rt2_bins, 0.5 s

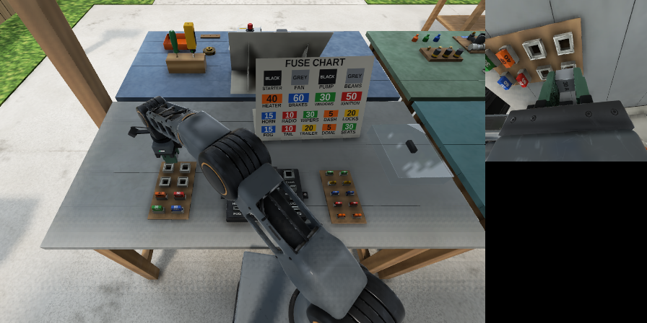R 447 475 92, 1 1 -100, 99 14 1, 27. Base. Head 8 54. Camera 13 177 703, 58 8 -81, 14 -99 0

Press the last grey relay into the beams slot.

0 132 37 137 128 128 128 255 128 128 128 128 128
